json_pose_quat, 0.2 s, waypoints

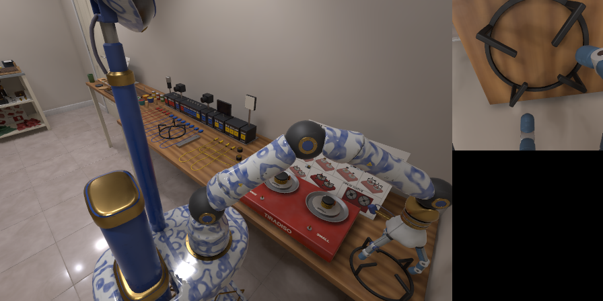R 451 -397 114, 0 -1 -100, 87 -50 1, 123, tips 0 -87 143, 52 30 147, -52 30 147. Base. Camera -172 -395 731, 50 66 -56, 80 -60 1
{"arm": {"position": [0.451, -0.397, 0.114], "rotation": [0.003, 0.866, 0.500, 0.000], "gripper": 0.123, "thumb": [0.000, -0.087, 0.143], "index": [0.052, 0.030, 0.147], "middle": [-0.052, 0.030, 0.147]}, "base": [0.000, 0.000, 0.000]}

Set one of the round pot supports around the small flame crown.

{"arm": {"gripper": 0.125, "thumb": [0.000, -0.092, 0.142]}}
